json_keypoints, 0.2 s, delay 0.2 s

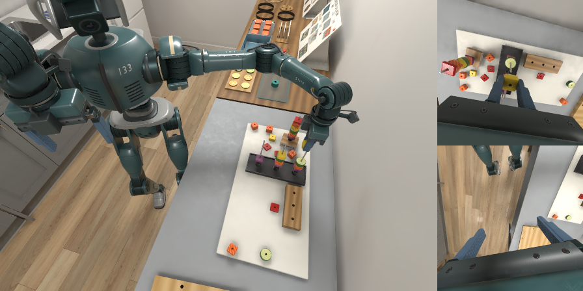R 416 -2 1292, 0 0 -100, 0 100 0, 110. L 386 608 1081, 0 -1 -100, 89 -45 0, 27. Base. Camera 742 250 1659, -57 9 -81, 18 98 -1
{"right": {"points": [416.5, -2.3, 1411.8, 416.5, -67.4, 1291.8, 416.5, 62.6, 1291.8]}, "left": {"points": [385.9, 608.6, 1201.5, 406.9, 597.3, 1081.5, 364.6, 618.6, 1081.4]}, "base": [0.0, 0.0, 0.000]}

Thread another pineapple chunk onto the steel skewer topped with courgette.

{"right": {"points": [416.6, -2.4, 1411.7, 416.6, -67.4, 1291.8, 416.6, 62.6, 1291.7]}, "left": {"points": [388.3, 616.3, 1198.2, 408.6, 607.0, 1078.2, 369.4, 626.7, 1078.1]}, "base": [0.0, -0.2, 0.000]}
